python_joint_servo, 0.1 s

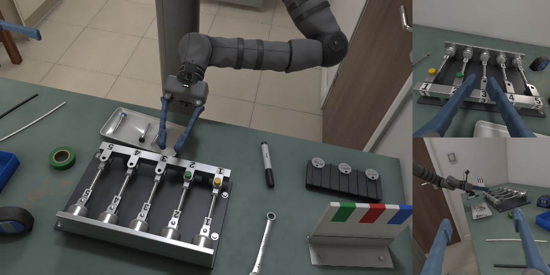R joints 8 65 -23 95 -49 78 -121, 451 -270 158, 16 98 -8, 99 -16 -2, 124. L joints 33 49 -65 128 12 -92 -72, 565 220 109, 92 9 -39, 9 -100 0, 21. Camera 1017 443 738, -61 -19 -77, -34 94 4
right.servo_j([0.137, 1.133, -0.404, 1.653, -0.849, 1.369, -2.118])
right.gripper.move(0.124)
left.servo_j([0.580, 0.860, -1.134, 2.227, 0.203, -1.602, -1.262])
left.gripper.move(0.021)

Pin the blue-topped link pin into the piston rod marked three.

left.servo_j([0.550, 0.697, -1.135, 2.281, 0.331, -1.854, -1.256])
